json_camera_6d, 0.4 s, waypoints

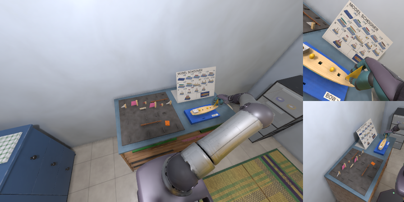R 554 26 912, -3 61 80, -28 -77 58, 0, tips 14 41 124, 23 53 125, 6 53 125, -10 42 56, -22 42 51. Base. Head -16 47. Camera 813, 0 -67 -74
{"arm": {"position": [0.554, 0.026, 0.912], "rotation": [-0.961, 0.206, -0.187, -0.277, -0.768, 0.577], "gripper": 0.000, "thumb": [0.014, 0.041, 0.124], "index": [0.023, 0.053, 0.125], "middle": [0.006, 0.053, 0.125], "ring": [-0.010, 0.042, 0.056], "little": [-0.022, 0.042, 0.051]}, "base": [0.000, 0.000, 0.000], "head": [-0.278, 0.826]}

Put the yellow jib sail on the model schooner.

{"arm": {"position": [0.552, 0.025, 0.912], "rotation": [-0.961, 0.206, -0.185, -0.275, -0.769, 0.577], "gripper": 0.000, "thumb": [0.016, 0.053, 0.119], "index": [0.022, 0.047, 0.123], "middle": [0.005, 0.048, 0.122], "ring": [-0.011, 0.042, 0.056], "little": [-0.022, 0.042, 0.051]}, "base": [0.000, 0.000, 0.000], "head": [-0.278, 0.827]}
